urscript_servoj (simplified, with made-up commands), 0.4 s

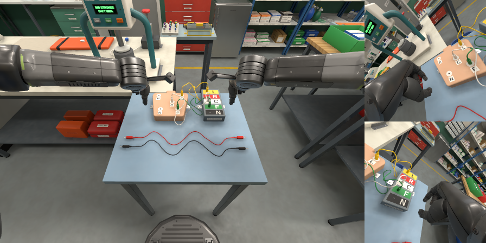R joints 110 40 -118 104 -122 65 -97, 546 -200 146, 4 -8 -100, 99 -16 5, 11, tips 15 28 124, 15 66 125, 6 43 74, -10 40 66, -21 39 60. L joints 108 33 -115 103 57 -71 88, 542 150 147, 6 10 -99, -99 -15 -7, 11, tips 15 -28 124, 15 -66 125, 6 -44 74, -10 -40 66, -22 -39 59. Torso joints 350. Base. Head 0 49. Camera 75 0 558, 65 0 -76, 0 -100 0
right: servoj([1.9191, 0.6898, -2.0678, 1.8143, -2.1256, 1.1413, -1.6854])
right: rq_move(225)
right: set_thumb([0.015, 0.028, 0.124])
right: set_index([0.015, 0.066, 0.125])
right: set_middle([0.006, 0.043, 0.074])
right: set_ring([-0.010, 0.040, 0.066])
right: set_little([-0.021, 0.039, 0.060])
left: servoj([1.8767, 0.5698, -2.0067, 1.8064, 0.9904, -1.2339, 1.5312])
left: rq_move(225)
left: set_thumb([0.015, -0.028, 0.124])
left: set_index([0.015, -0.066, 0.125])
left: set_middle([0.006, -0.044, 0.074])
left: set_ring([-0.010, -0.040, 0.066])
left: set_little([-0.022, -0.039, 0.059])
set_torso([0.350])
set_base([0.000, 0.000, 0.0000])
set_head([-0.0005, 0.8568])

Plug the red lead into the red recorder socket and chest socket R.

right: servoj([1.9485, 0.5948, -2.2084, 1.9525, -2.2120, 1.3632, -1.6491])
right: rq_move(226)
right: set_thumb([0.015, 0.028, 0.125])
right: set_middle([0.006, 0.044, 0.074])
right: set_little([-0.022, 0.040, 0.059])
left: servoj([1.9095, 0.5132, -2.1518, 1.9433, 0.9338, -1.4282, 1.5325])
left: set_index([0.014, -0.066, 0.125])
left: set_little([-0.021, -0.039, 0.059])
set_base([0.000, 0.000, 0.0002])
set_head([-0.0022, 0.8550])
